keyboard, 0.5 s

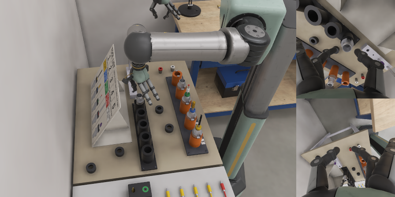R 75 815 1355, 0 100 0, 99 0 -15, 30, tips 0 -25 145, 23 102 129, 0 23 146, -23 102 130. L -35 936 885, 1 100 -8, -67 6 74, 45, tips 0 32 145, 23 -102 129, 0 -31 146, -23 -103 129. Base. Camera 1951, 1 74 67, 100 -1 0

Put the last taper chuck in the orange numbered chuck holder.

R> x1 L> a1 f33 s1 x13 thumb 0 -4 -1 index 0 1 1 middle 0 5 -1 ring 0 1 0
